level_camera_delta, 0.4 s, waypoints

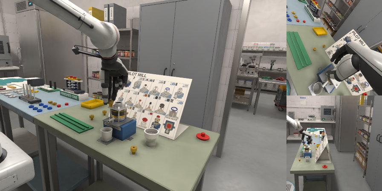R -145 203 729, 0 100 0, 8 0 100, 42, tips 27 30 178, 34 93 178, 9 94 178, -14 57 94, -30 56 84. Base. Camera 371, 1 25 97, 100 -5 0

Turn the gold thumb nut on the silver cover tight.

R524482497502498499483t494515498r500500500l500500500 B500500500
